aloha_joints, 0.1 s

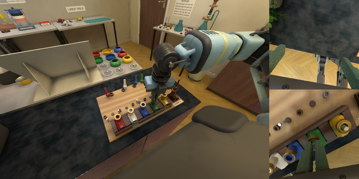R joints 143 60 -107 131 -84 84 -91, 408 -254 115, 0 0 -100, -34 -94 0, 6. L joints 153 58 -94 116 113 -101 60, 438 271 261, 0 0 -100, 0 -100 0, 110. Torso joints 278. Base. Head -29 48. Camera 221 -38 467, 59 -32 -74, -48 -88 0
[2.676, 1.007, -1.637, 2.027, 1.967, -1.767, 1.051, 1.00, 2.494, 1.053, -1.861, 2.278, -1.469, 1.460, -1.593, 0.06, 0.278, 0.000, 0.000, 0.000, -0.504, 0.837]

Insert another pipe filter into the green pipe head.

[2.676, 1.007, -1.637, 2.027, 1.967, -1.767, 1.051, 1.00, 2.484, 1.053, -1.865, 2.279, -1.482, 1.452, -1.592, 0.04, 0.278, 0.000, 0.000, 0.000, -0.503, 0.837]
